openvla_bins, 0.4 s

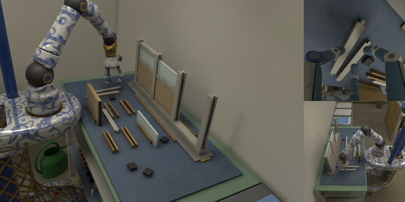R -230 -112 1584, -1 92 40, 51 35 -79, 43, tips 0 -30 147, 25 15 147, -25 15 146. Base. Camera 818, 9 -85 -51

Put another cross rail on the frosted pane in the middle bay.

126 147 140 128 128 128 65 128 132 128 125 126 128 130 126 128 128 128 128
